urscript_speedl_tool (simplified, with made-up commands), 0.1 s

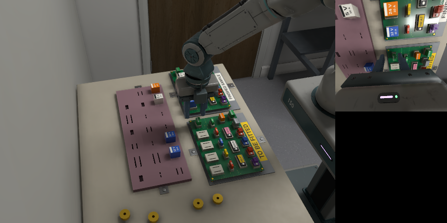R 78 683 670, 0 100 -1, 98 0 22, 38. Base. Camera 730, 0 71 70, 100 0 0

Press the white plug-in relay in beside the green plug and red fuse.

speedl(in_tool([0.156, -0.116, -0.001, 0.00, 0.00, 0.00]), a=5)
rq_move(168)
set_base([0.000, 0.000, 0.00])
